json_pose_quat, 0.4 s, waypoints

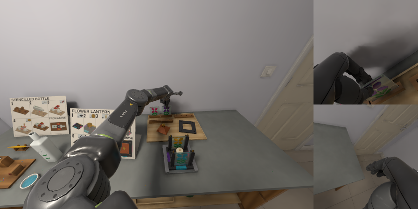R 418 -127 521, 0 0 -100, 100 0 0, 96, tips 15 -12 123, 21 106 124, 4 106 125, -13 107 122, -28 104 102. L 662 533 118, 0 0 -100, -69 -72 0, 0, tips 15 -38 124, 24 -51 126, 6 -52 124, -10 -40 60, -21 -40 54. Base. Head 44 31. Camera 76 64 629, 59 59 -55, 70 -72 -3
{"right": {"position": [0.418, -0.127, 0.521], "rotation": [0.001, 0.707, 0.707, 0.001], "gripper": 0.096, "thumb": [0.015, -0.012, 0.123], "index": [0.021, 0.106, 0.124], "middle": [0.004, 0.106, 0.125], "ring": [-0.013, 0.107, 0.122], "little": [-0.028, 0.104, 0.102]}, "left": {"position": [0.662, 0.533, 0.118], "rotation": [0.001, 0.928, -0.374, 0.000], "gripper": 0.000, "thumb": [0.015, -0.038, 0.124], "index": [0.024, -0.051, 0.126], "middle": [0.006, -0.052, 0.124], "ring": [-0.010, -0.040, 0.060], "little": [-0.021, -0.040, 0.054]}, "base": [0.000, 0.000, 0.000], "head": [0.770, 0.549]}

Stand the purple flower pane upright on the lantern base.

{"right": {"rotation": [0.000, 0.707, 0.707, 0.002]}, "left": {"position": [0.652, 0.523, 0.169], "rotation": [0.001, 0.913, -0.407, -0.001], "thumb": [0.016, -0.051, 0.120], "index": [0.022, -0.043, 0.123], "middle": [0.005, -0.049, 0.123], "ring": [-0.010, -0.041, 0.057], "little": [-0.021, -0.040, 0.052]}}
